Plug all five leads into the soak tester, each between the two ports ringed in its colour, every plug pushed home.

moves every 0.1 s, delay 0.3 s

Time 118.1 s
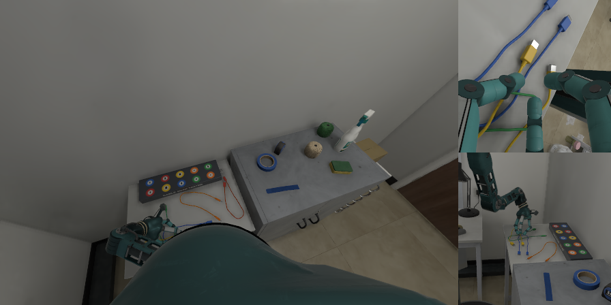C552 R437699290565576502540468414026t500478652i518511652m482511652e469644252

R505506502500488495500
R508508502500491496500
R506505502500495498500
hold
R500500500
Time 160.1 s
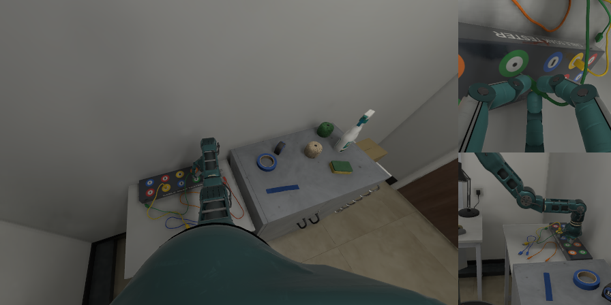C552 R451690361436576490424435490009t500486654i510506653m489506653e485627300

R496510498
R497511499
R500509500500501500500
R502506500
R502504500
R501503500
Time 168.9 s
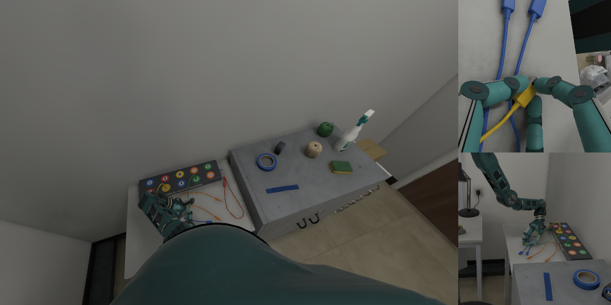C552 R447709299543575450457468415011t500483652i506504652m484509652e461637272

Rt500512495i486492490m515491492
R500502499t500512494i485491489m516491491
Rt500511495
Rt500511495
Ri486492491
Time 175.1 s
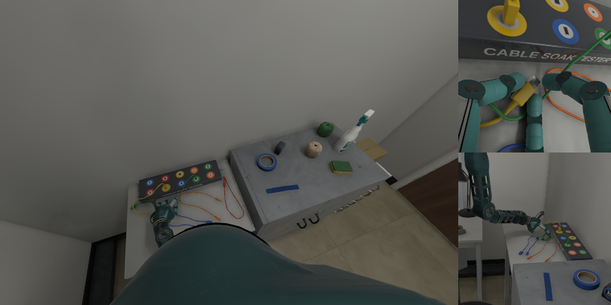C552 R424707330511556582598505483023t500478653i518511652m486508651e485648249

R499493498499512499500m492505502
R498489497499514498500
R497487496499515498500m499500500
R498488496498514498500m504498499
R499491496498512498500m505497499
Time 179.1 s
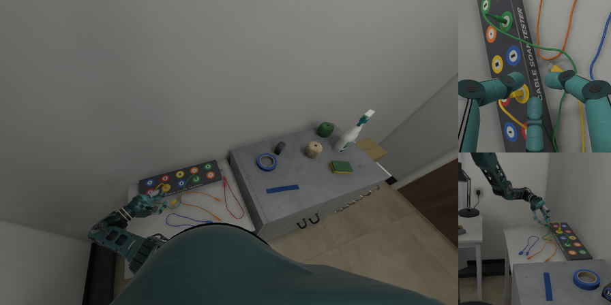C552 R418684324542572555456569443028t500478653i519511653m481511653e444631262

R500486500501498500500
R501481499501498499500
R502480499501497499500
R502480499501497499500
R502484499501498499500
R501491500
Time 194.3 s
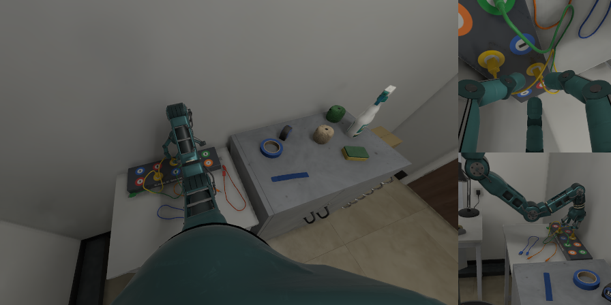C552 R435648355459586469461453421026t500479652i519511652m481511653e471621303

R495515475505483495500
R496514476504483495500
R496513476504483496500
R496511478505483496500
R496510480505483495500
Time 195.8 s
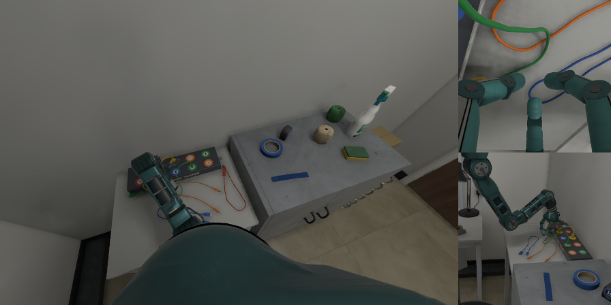C552 R428670325508597477530476408026t500479652i519511652m481511653e467638276

R500500500
R500504501
R500509501
R501512501
R501513500
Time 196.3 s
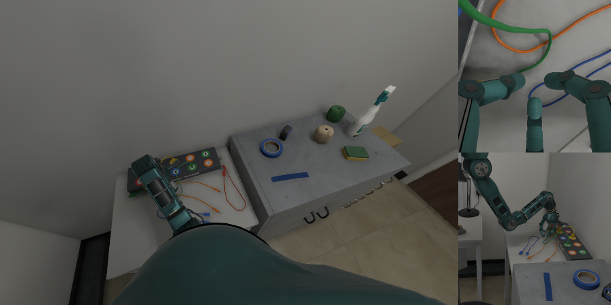C552 R428671325508597477530476408026t500479652i519511652m481511653e467638276

R500511500
R500509499
R501506498
R502503496
R502501493
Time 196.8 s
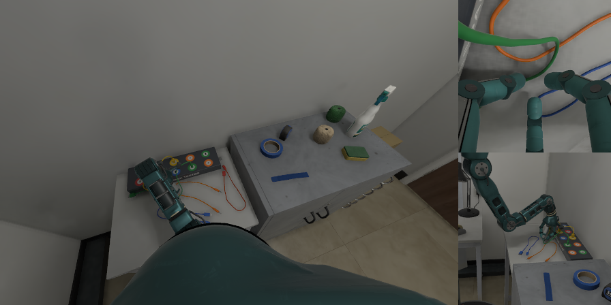C552 R428677326508597477530476408026t500479652i519511652m481511653e468639274

R502501489
R503501485
R504500482
R505500479t500499501
R504500477
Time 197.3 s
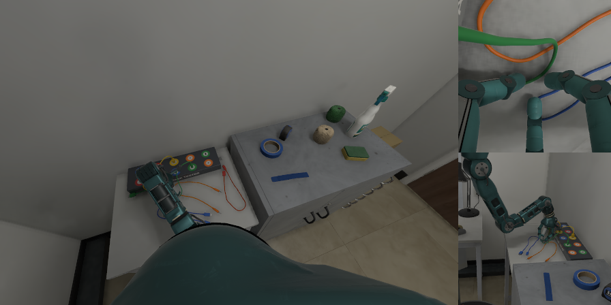C552 R429678322507597477530476408026t500479652i519511652m481511653e470641270

R504501477
R504501477
R504501477
R504501479
R503501481
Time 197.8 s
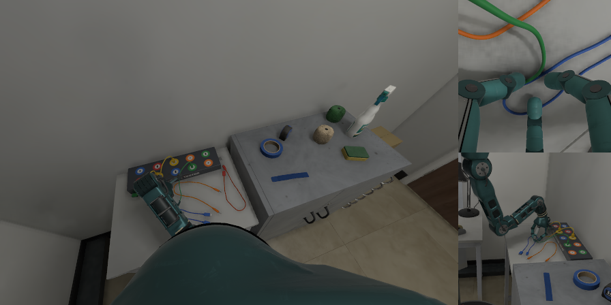C552 R431678309507597478530476408027t500478653i519511652m481511653e475644263

R503501484
R502501488
R501501491t500500499
hold
hold
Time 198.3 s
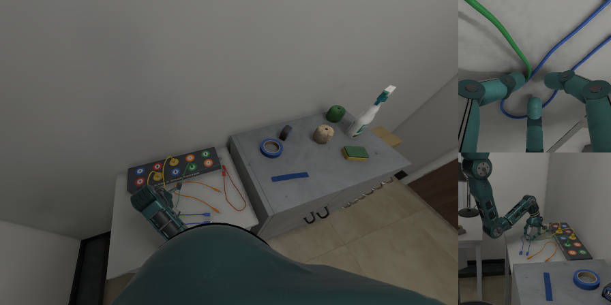C552 R433678300507597478530476408027t500478653i519511652m481511653e478646257

R500501499t500501500
hold
hold
R500501498500504500500t500501500
R499501497500508500500
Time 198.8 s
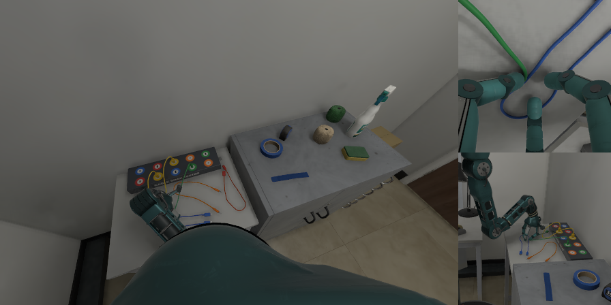C552 R433678299508597477530476408027t500478652i519511652m481511653e479646256

R499501496499512500500t500502500
R498501495499515500500
R498501494500517500500
R497501494500518500500
R497501494499519500500
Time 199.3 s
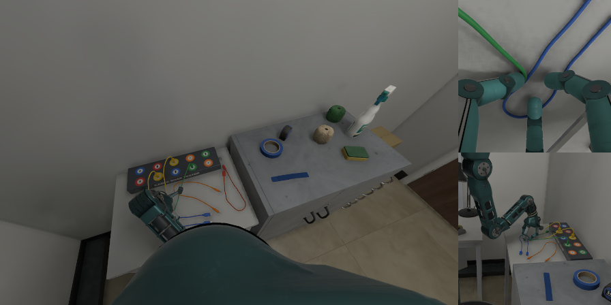C552 R433678298504597476517476404027t500478652i519511652m481511653e479646256

R496501495499519500500
R496501495499518500500
R496501495499518500500t500503499
R497502495500518500500
R497502495500516500500t500504499
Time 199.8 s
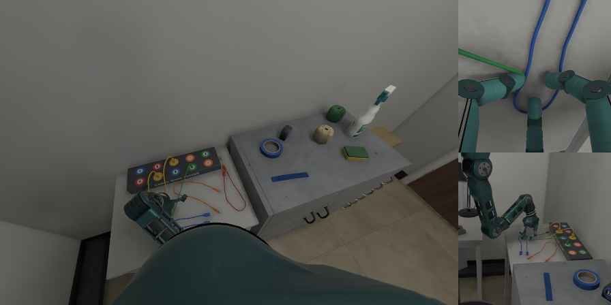C552 R431678295496597476485476404028t500477653i519511652m481511653e477646256

R497502495499513500500
R497503496499510500500t500505499
hold
Rt500506499
hold
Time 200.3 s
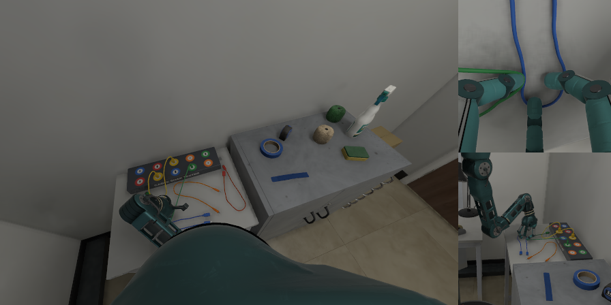C552 R429678294489597479458477412028t500476653i519511652m481511653e476646256

Rt500506498
hold
hold
hold
R501501500498497500500
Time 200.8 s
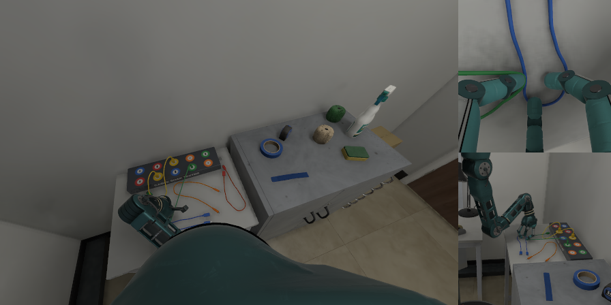C552 R429678294489597480456477413027t500478653i519511652m481511653e476646256

R502500504498493500500
R502499508499489500500
R502497510500487500500
R501496511500485500500t500501499
R500496511500483500500
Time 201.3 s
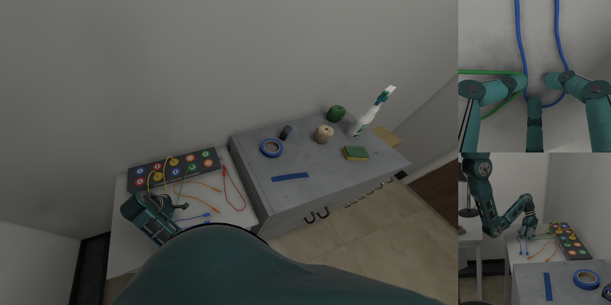C552 R430678297492597477467476409025t500482652i519511652m481511653e476646257

R500496510500482500500t500498501
R499496509500483500500t500497501
R497495508500483501500t500497501
R495495508500483501500
R493495508501483500500
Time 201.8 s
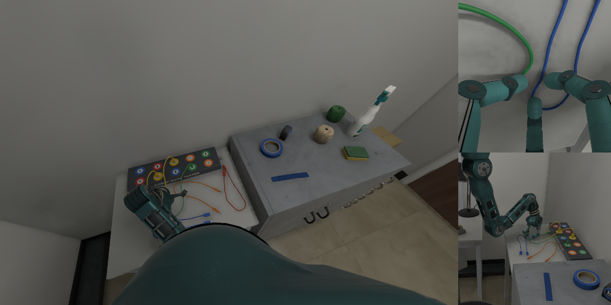C552 R431676301499597475493475403025t500481652i519511652m481511653e475645260

R492494508501483500500
R491494508500482500500
R491494508500483500500
R490494508500484500500
R490494507500486500500
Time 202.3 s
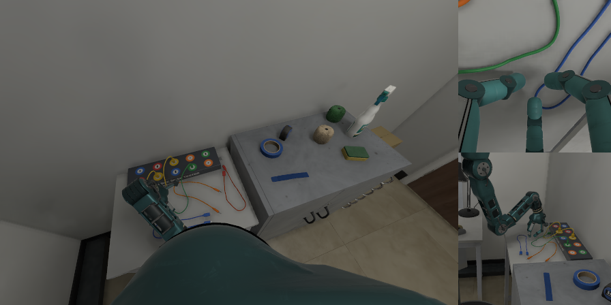C552 R427672306507597477528476407026t500479652i519511652m481511653e471643264

R491495506500489500500
R493496504500491501500
R496498502500495501500
hold
hold
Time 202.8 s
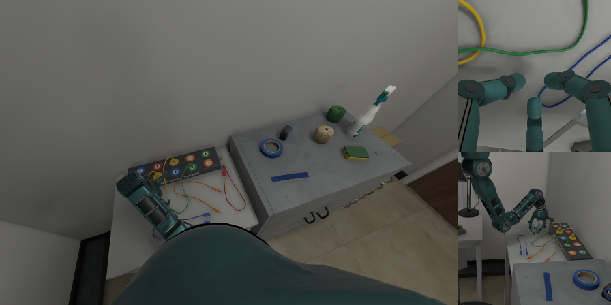C552 R422670309512597479548476416026t500479652i519511652m481511653e467641267

R502503503
R505506507
R506510509
R506512509
R504512507
R502510504
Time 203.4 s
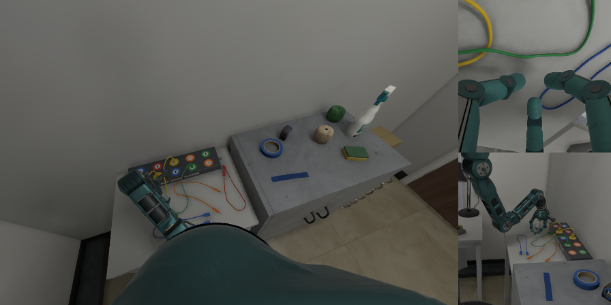C552 R424672312512597479548476416026t500479652i519511652m481511653e468641268

R500508501
R500505500
R500503500
R501501499
R502500497
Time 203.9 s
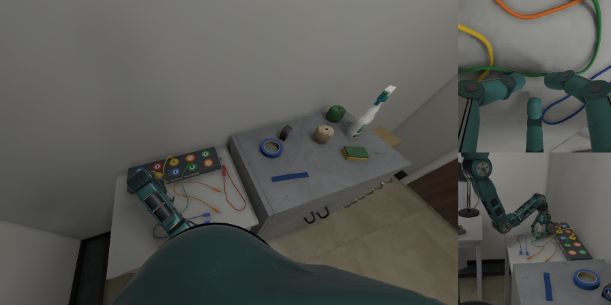C552 R425677314512597479548476416026t500479652i519511652m481511653e469642268

R502501494t500499501
R503501490500502500500
R504500486499504500500
R505501481499505499500
R504501479500506499500
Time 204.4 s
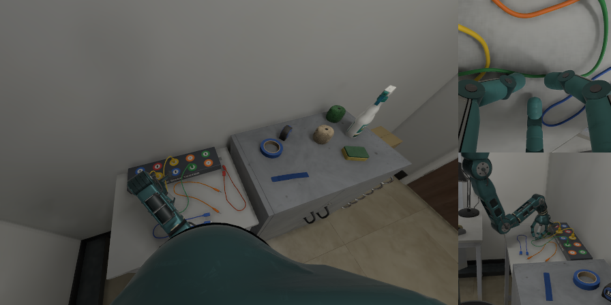C552 R425677312511597480547477415027t500478653i519511652m481511653e471642266

R503501477500507500500
R503501476499507500500
R502501475499507500500t500500499
R500501476499507500500
R499501477499507500500
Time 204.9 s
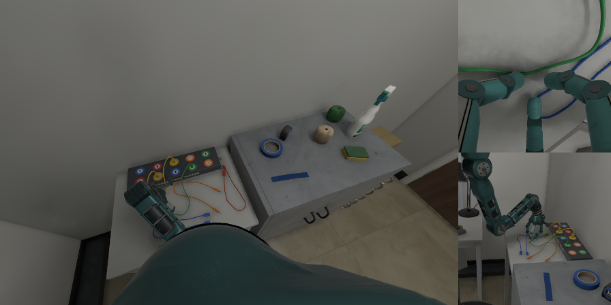C552 R427677301509597478538476410027t500478653i519511652m481511653e474645259

R498501479499507499500t500501500
R498500483500506500500
R499500487500505500500
R500500491
R499499495
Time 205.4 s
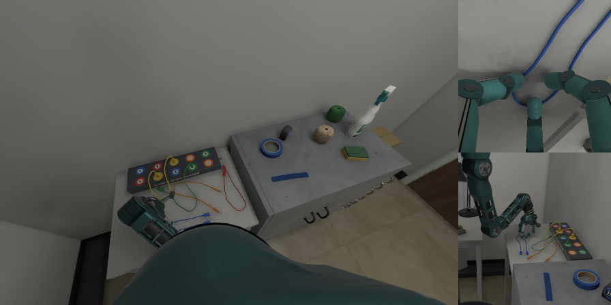C552 R427677290507597477527476407027t500478652i519511652m481511653e477646254

R500498498
R500496500
R499491502
R498487504
R498490504505501501500
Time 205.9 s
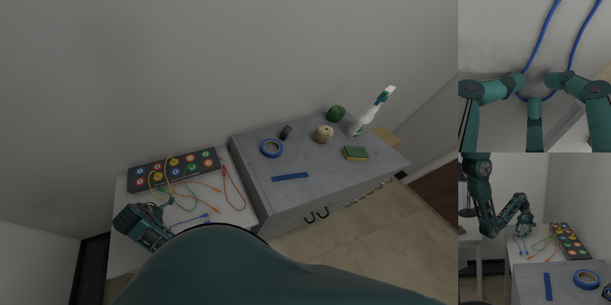C552 R427677287506597477524476406026t500479652i519511652m481511653e478646253

R498494503510501503500
R498496503514500504500
R498495504516500504500
R498495505517500504500
R498495507518500505500
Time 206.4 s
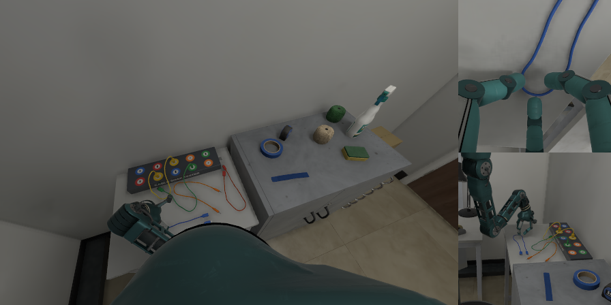C552 R425672289502599489523489403026t500479652i519511652m481511653e478647252

R498496508518500505500
R498496508517499505500
R498496509517499505500
R499496510517499505500
R500495510517499505500
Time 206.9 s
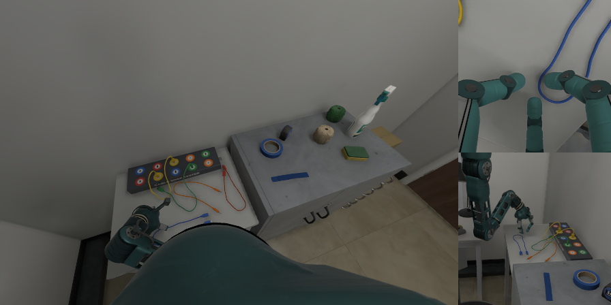C552 R424670294494597522523522405026t500479652i519511652m481511653e487648246

R500493510518499505500
R500491511518498505500
R500491511517497505500
R500490511516498505500
R501490510515498504500
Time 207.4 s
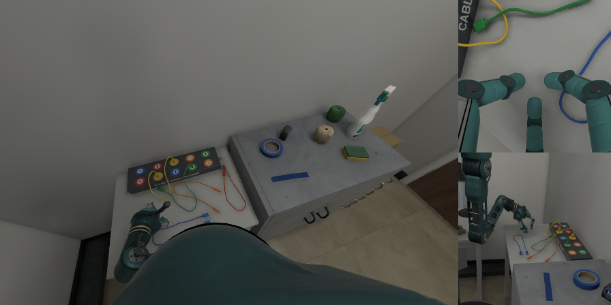C552 R423666299486586549522551417026t500479652i519511652m481511653e497648243

R501492508513498503500
R501494506509498502500
R500496504505499501500
hold
hold
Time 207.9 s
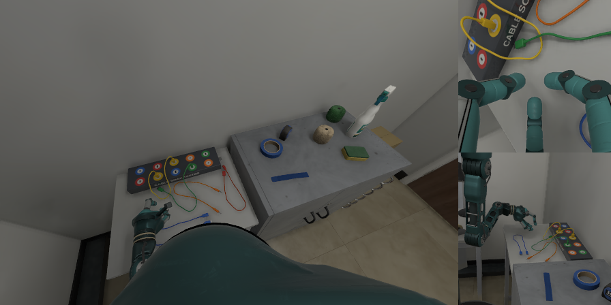C552 R423660305477568570521573435026t500479652i519511652m481511653e504648242

hold
R500501502498502503500
R500501504495505507500
R500502506493508509500
R499502508492509511500
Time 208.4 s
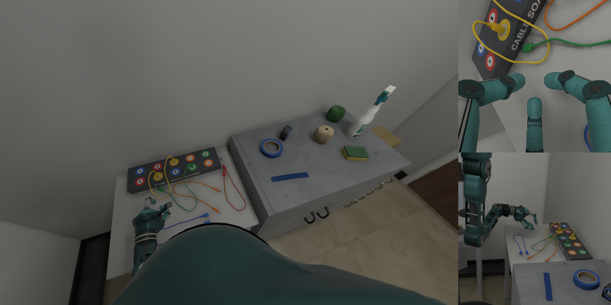C552 R423660306477567570519574436026t500479652i519511652m481511653e504648242

R499503509491510512500
R499503508491510512500
R499503508491511513500
R499502508491511513500
R499503508491510513500
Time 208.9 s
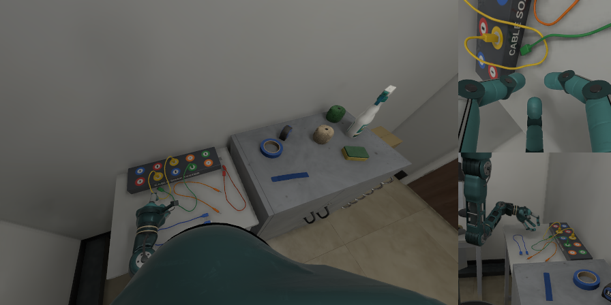C552 R423662310474572564493565424026t500479652i519511652m481511653e498648242

R499503508491510513500
R499503507491511512500
R499502507491511512500
R499502507491511513500
R499502507491511513500
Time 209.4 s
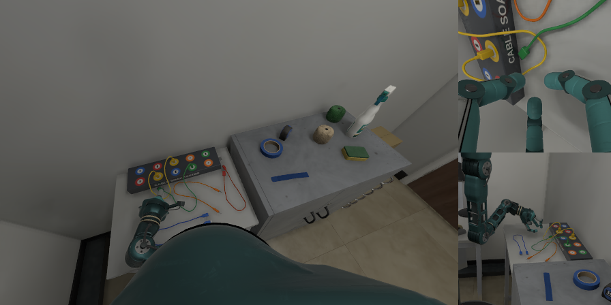C552 R422663314468575558463546419026t500479652i519511652m481511653e493648244

R499502507491510512500
R499503507491510512500
R499503506491511513500
R499502506491511513500
R499502506491511512500
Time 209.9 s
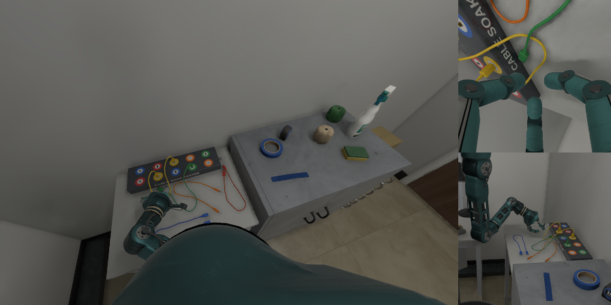C552 R421665318460576552439521423026t500479652i519511652m481511653e489648246

R499502506491511512500
R499502506491511512500
R500502505490511512500
R500501505490511512500
R500501505491511512500
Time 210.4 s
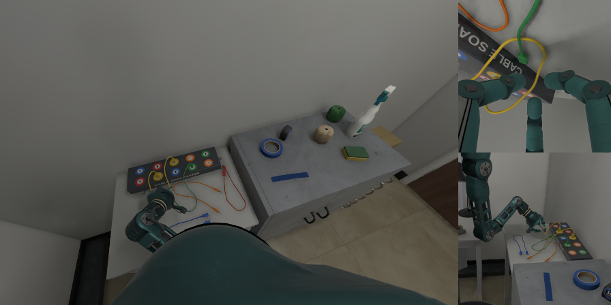C552 R421666321453573549423492437026t500479652i519511652m481511653e485648249

R500501504491511511500
R500501504490511511500
R500500504490512512500
R500500503490512512500
R500500502490511511500
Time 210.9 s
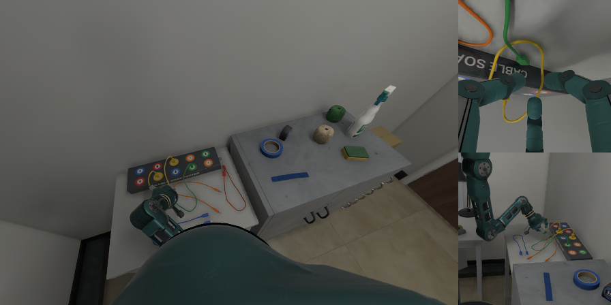C552 R420666324446570546417462460026t500479652i519511652m481511653e483647252

R501500502490511511500
R501500501490512511500
R500500501490512511500
R500500501490511511500
R500500501490511510500
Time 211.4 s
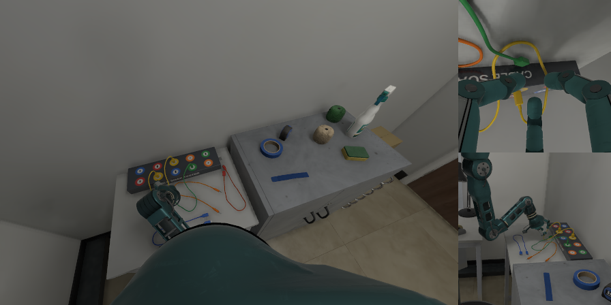C552 R421666324442567546421441485026t500479652i519511652m481511653e483647254

R500500500490511510500
R500501500490512511500
R500501500490512511500
R500501501489511511500
R500500501489511511500
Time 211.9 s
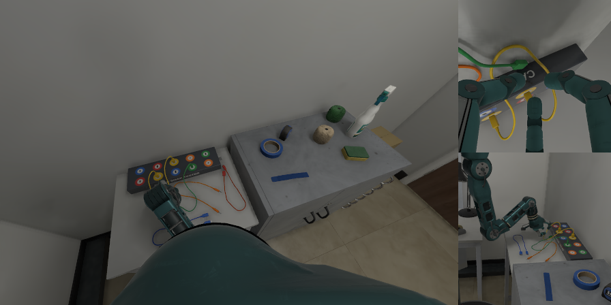C552 R420666325439563547434426513026t500479652i519511652m481511653e483647255

R499500501490512511500
R499501502490512510500
R500501502489511510500
R501500502489511510500
R501501502489512510500
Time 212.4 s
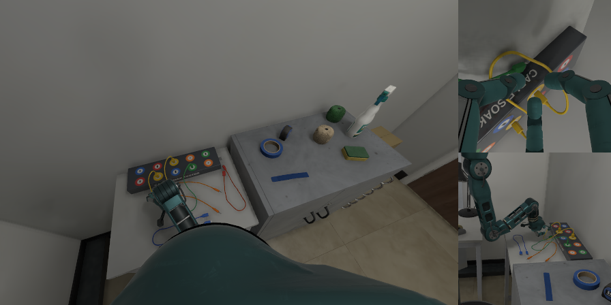C552 R420667325437560549456420541026t500479652i519511652m481511653e484647256

R500501502489512510500
R500501502489512510500
R501501502489511509500
R501501502488511509500
R501501503488511509500
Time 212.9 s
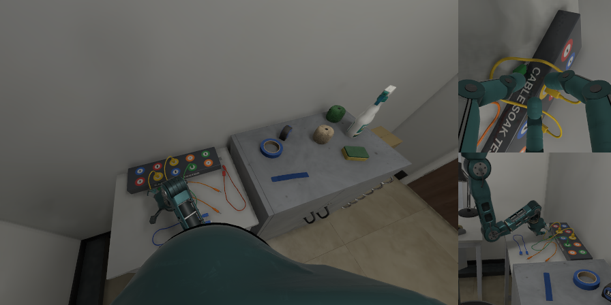C552 R420667327437558551483425564026t500479652i519511652m481511653e485647257

R500501503488511509500
R500502503487511509500
R500502503487511509500
R499503503488510508500
R498504504489509507500
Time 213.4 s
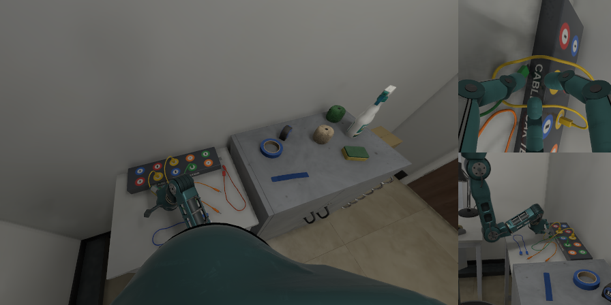C552 R421668328438559551509441580026t500479652i519511652m481511653e486647258

R496506505491507506500
R494507505493505504500
R496504504496503502500
R498501501499501501500
R500500500
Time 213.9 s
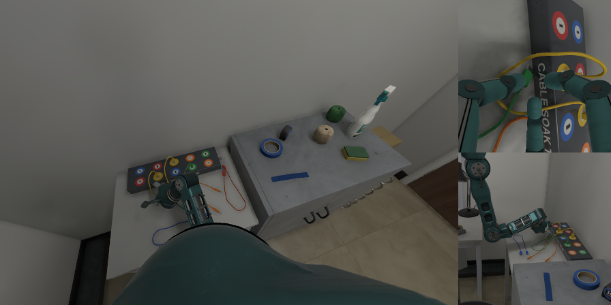C552 R419671330438562549529460587026t500479652i519511652m481511653e486647259

hold
R500501501500499500500
R497504506498493497500
R494507510497487495500
R493507511497486494500
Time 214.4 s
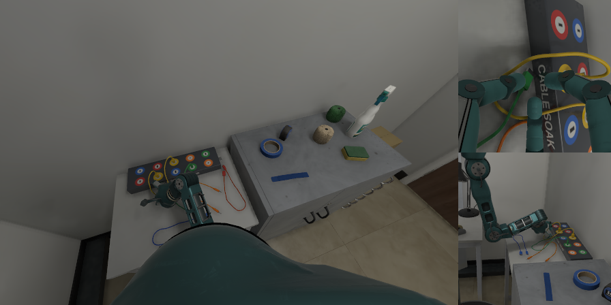C552 R418671331438561549529461587026t500479652i519511652m481511653e486647260

R494507509497489495500
R496507504498493497500
R499508501
R500508500
R500507500
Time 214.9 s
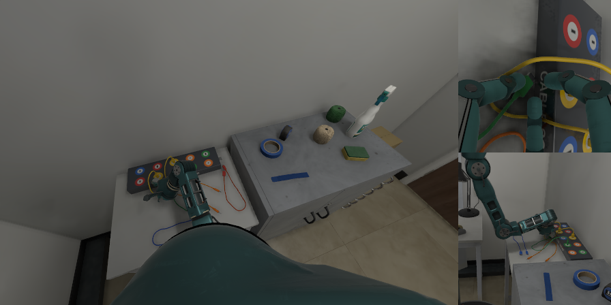C552 R416675334435568532508464593026t500479652i519511652m481511653e481642272

R500506500
R500504500
Rt500499501
R500503500t500498501
hold
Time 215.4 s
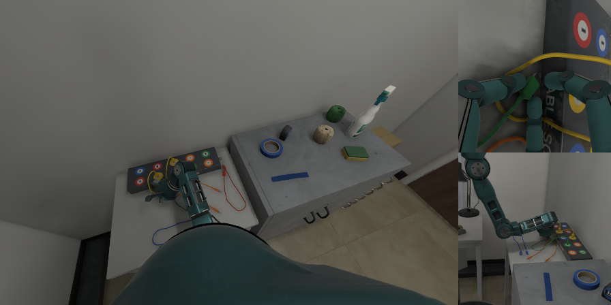C552 R415678335434568532508463593025t500480652i519511652m482511653e480642273

hold
Rt500503501i496498500m504498500
hold
Rt500504500i496498500m504497500
R500502501t500499500i496498500m500500499
Ri496498500m500500499
Ri496498500
Ri496498500
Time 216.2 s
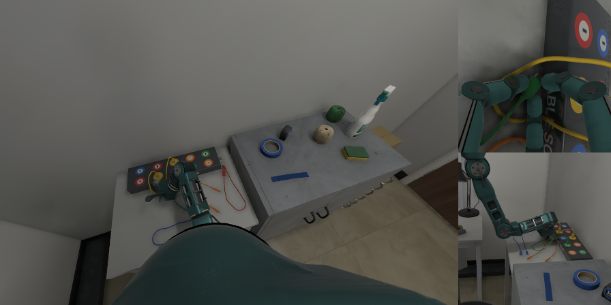C552 R415678335434568532508464593018t500483652i515509652m484509653e480642273

Ri496498500
Ri496497500
Ri495497500
Ri495497500
Ri495497499
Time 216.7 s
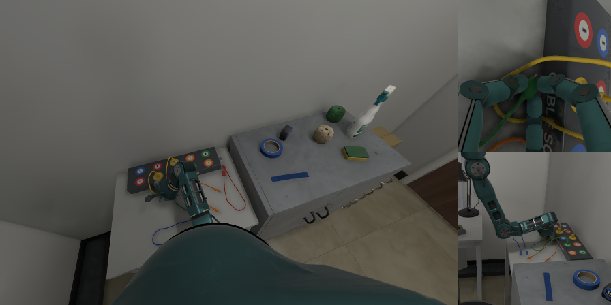C552 R415678335435568532508464593015t500483652i509505653m484509652e480642273

Ri495497499
Rt500502499i496498497m504498498
Rt500508497i490494493m511494495
Rt500514493i484491487m518490490
Rt500514493i483490487m518490489
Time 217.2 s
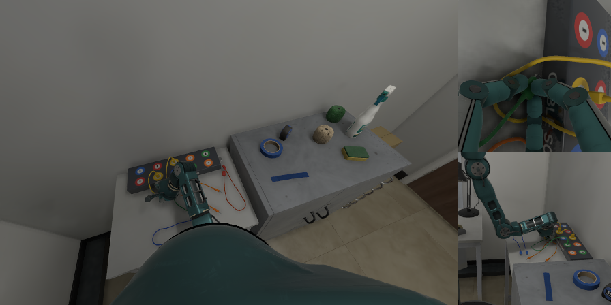C552 R415678335435568532508464593010t500483652i503502652m484509652e480642273

Rm517490490
hold
hold
hold
hold
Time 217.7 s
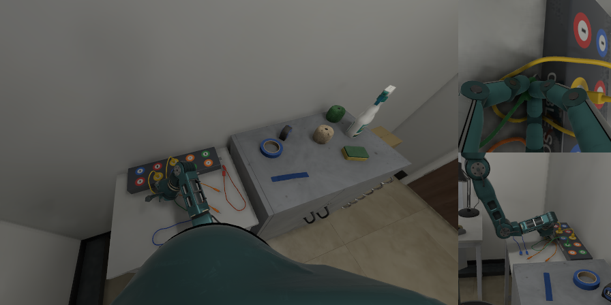C552 R415678335434568532508463593005t500484651i500500650m486508651e480642273

R501502500
R501501500
R500499500
R500497500
R500495500
R500493500t500509496i491495494m512493494
R500494500
hold
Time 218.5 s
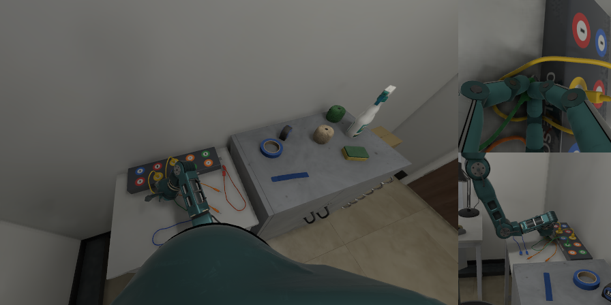C552 R415677334435569532508464593005t500484651i499500650m486508651e480642273

hold
hold
R501497497501504501500
R502493493502508502500
R504491489502511503500
R505492487502514504500
